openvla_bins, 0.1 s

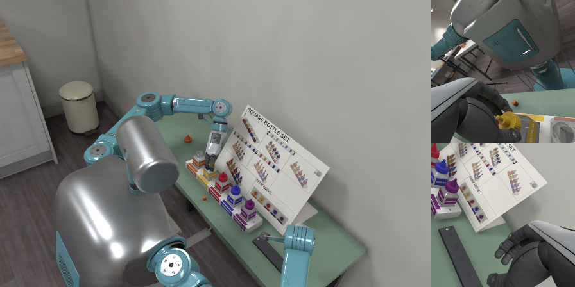R 231 318 1082, -6 75 66, 51 -54 67, 25, tips 15 27 124, 24 67 125, 6 66 125. L -17 79 1407, -5 75 65, 17 -64 75, 24, tips 18 -26 124, 25 -66 126, 6 -65 125. Base. Camera 1092, 6 -75 -66

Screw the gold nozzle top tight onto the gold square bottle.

128 128 128 128 128 128 67 128 128 128 128 128 128 128 128 128 128 128 128 127 140 139 25 127 129 129 128 128 128 128 127 128 128 128 128
